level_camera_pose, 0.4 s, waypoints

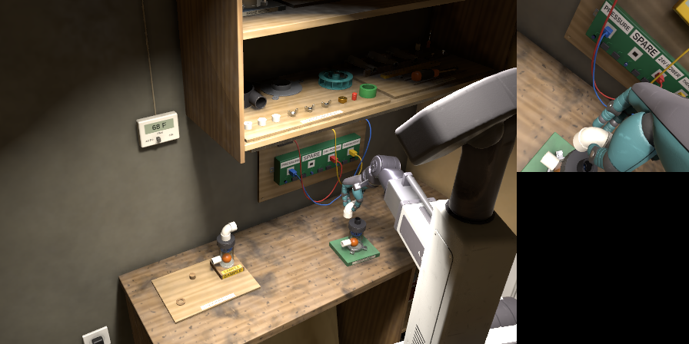R 303 968 1358, -1 100 0, -48 0 88, 20, tips 15 29 121, 24 63 123, 5 66 123, -7 29 64, -17 31 57. Base. Camera 1160, 0 53 85, 100 0 0
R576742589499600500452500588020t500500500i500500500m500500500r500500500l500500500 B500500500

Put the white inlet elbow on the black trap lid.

R588742591499600500452500588006t501518493i498490497m500491497r500500498l501500501
